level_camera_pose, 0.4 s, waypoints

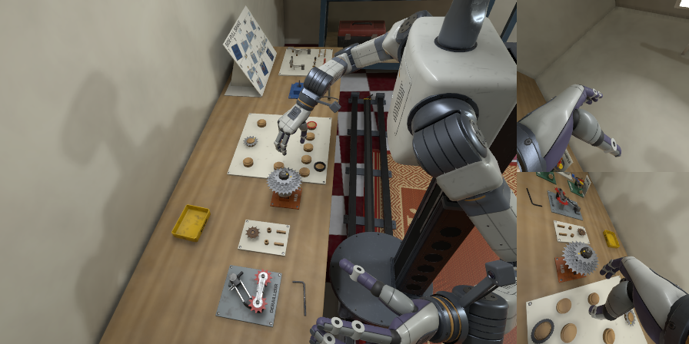R 48 745 788, -3 100 1, -83 -2 -55, 66, tips 15 7 125, 24 89 125, 6 89 125, -10 40 65, -22 39 59. L 67 442 167, -86 -14 49, 42 35 84, 96, tips 15 12 123, 21 -106 124, 4 -106 125, -13 -107 122, -28 -104 102. Base. Camera 890, -7 74 67, 100 9 0
R512686447497600501417498445066t500500500i500500500m500500500r500500500l500500500 L517610292414486549542535584096t500500500i500500500m500500500r500500500l500500500 B500500500

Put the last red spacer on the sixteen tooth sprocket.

R521691471498600501417498444059t500505500i500498500m500497500r500500499l501500499
